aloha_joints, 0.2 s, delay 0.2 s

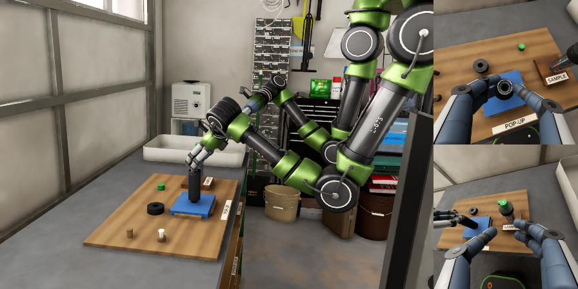R joints 25 0 135 69 -102 83, 508 -232 1053, 70 21 -68, 11 -98 -19, 27, tips 0 -23 145, 12 21 146, -12 21 146. L joints -15 13 110 42 -90 84, 595 0 965, 56 -20 -81, -35 -94 -1, 18, tips 0 18 145, 12 -16 146, -12 -18 146. Torso joints 606. Base. Camera 381 1000 1295, 14 -96 -25, -99 -15 3
[-0.260, 0.219, 1.920, 0.740, -1.577, 1.460, 0.14, 0.000, 0.018, 0.145, 0.012, -0.016, 0.146, -0.012, -0.018, 0.146, 0.430, -0.007, 2.362, 1.206, -1.783, 1.455, 0.22, 0.000, -0.023, 0.145, 0.012, 0.021, 0.146, -0.012, 0.021, 0.146, 0.606, 0.000, 0.000, 0.000]

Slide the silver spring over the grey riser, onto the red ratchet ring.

[-0.260, 0.219, 1.920, 0.740, -1.577, 1.460, 0.27, 0.000, 0.027, 0.145, 0.012, -0.026, 0.146, -0.012, -0.028, 0.146, 0.430, -0.007, 2.362, 1.206, -1.783, 1.455, 0.22, 0.000, -0.023, 0.145, 0.012, 0.021, 0.146, -0.012, 0.022, 0.146, 0.606, 0.000, 0.000, 0.000]
